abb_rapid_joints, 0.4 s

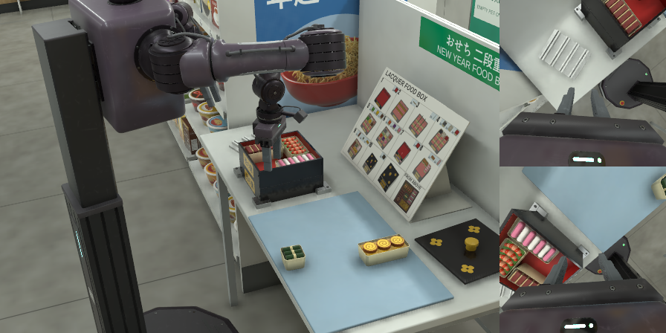R joints 94 35 -113 122 -70 -8 46, 352 -112 154, 0 0 -100, -78 -63 0, 59. L joints 90 89 -107 127 -58 -4 -111, 374 289 177, 19 -27 -95, -82 -57 0, 31. Torso joints 783. Base. Camera -360 -1399 980, 39 78 -50, 88 -48 -6
T_ROB_R: MoveAbsJ [94.4,34.6,-113.2,121.8,-70.5,-8.0,46.0], vmax, fine, tool0;
T_ROB_R: g_MoveTo 59.2;
T_ROB_L: MoveAbsJ [90.1,89.5,-107.3,126.8,-57.9,-3.7,-111.4], vmax, fine, tool0;
T_ROB_L: g_MoveTo 30.8;
Set_torso [783.0];
Set_base [0.0,0.0,0.0];

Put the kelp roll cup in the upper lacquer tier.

T_ROB_R: MoveAbsJ [94.4,50.0,-118.5,128.8,-68.6,-13.2,53.1], vmax, fine, tool0;
T_ROB_R: g_MoveTo 62.2;
T_ROB_L: MoveAbsJ [90.0,89.4,-107.4,126.7,-57.8,-3.7,-111.5], vmax, fine, tool0;
Set_base [-0.1,-0.2,0.0];
